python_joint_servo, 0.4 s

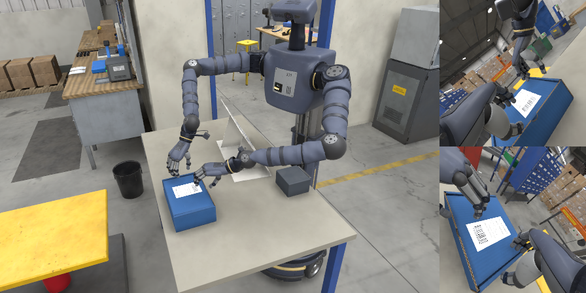R joints 92 29 -122 86 54 -39 71, 632 -134 939, -2 -2 -100, 98 20 -2, 54, tips 15 12 125, 21 81 125, 4 82 125, -12 82 122, -28 84 109. L joints 61 33 -88 87 26 -17 43, 618 13 948, 32 -30 -90, -62 65 -44, 42, tips 16 -18 124, 21 -75 126, 4 -75 125, -13 -75 121, -27 -78 109. Torso joints 800. Base. Camera 1184 844 1720, -53 -67 -51, -77 64 -5
right.servo_j([1.598, 0.511, -2.138, 1.494, 0.934, -0.672, 1.239])
right.gripper.move(0.054)
right.move_thumb(0.015, 0.012, 0.125)
right.move_index(0.021, 0.081, 0.125)
right.move_middle(0.004, 0.082, 0.125)
right.move_ring(-0.012, 0.082, 0.122)
right.move_little(-0.028, 0.084, 0.109)
left.servo_j([1.069, 0.579, -1.534, 1.524, 0.454, -0.291, 0.752])
left.gripper.move(0.042)
left.move_thumb(0.016, -0.018, 0.124)
left.move_index(0.021, -0.075, 0.126)
left.move_middle(0.004, -0.075, 0.125)
left.move_ring(-0.013, -0.075, 0.121)
left.move_little(-0.027, -0.078, 0.109)
torso.move(0.800)
base.move(0.000, 0.000, 0.000)

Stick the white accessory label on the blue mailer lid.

right.servo_j([1.527, 0.521, -2.102, 1.513, 0.786, -0.761, 1.440])
right.move_middle(0.004, 0.082, 0.126)
left.servo_j([1.343, 0.533, -1.902, 1.434, 0.775, -0.110, 0.689])
left.move_thumb(0.015, -0.018, 0.124)
left.move_index(0.021, -0.076, 0.125)
left.move_middle(0.004, -0.075, 0.126)
left.move_ring(-0.013, -0.076, 0.121)
left.move_little(-0.027, -0.077, 0.109)
